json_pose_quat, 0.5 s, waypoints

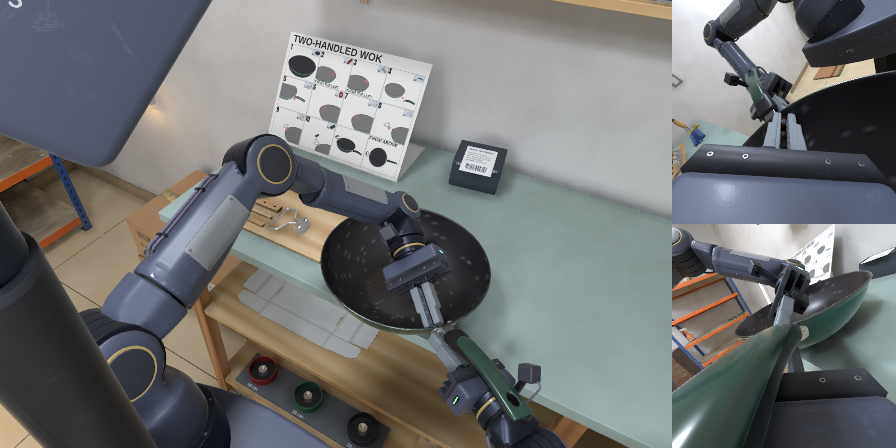R 420 -121 68, 52 85 -3, 80 -50 -32, 7. L 438 -97 85, -70 -67 -26, -39 66 -64, 8. Base. Camera -63 -209 746, 63 39 -67, 52 -85 0
{"right": {"position": [0.420, -0.121, 0.068], "rotation": [0.437, -0.674, -0.244, -0.543], "gripper": 0.007}, "left": {"position": [0.438, -0.097, 0.085], "rotation": [0.449, 0.016, -0.793, 0.411], "gripper": 0.008}, "base": [0.000, 0.000, 0.000]}

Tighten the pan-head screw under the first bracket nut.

{"right": {"position": [0.422, -0.118, 0.069], "rotation": [0.531, -0.673, -0.190, -0.478], "gripper": 0.004}, "left": {"position": [0.434, -0.100, 0.085], "rotation": [0.451, 0.010, -0.791, 0.413], "gripper": 0.006}}
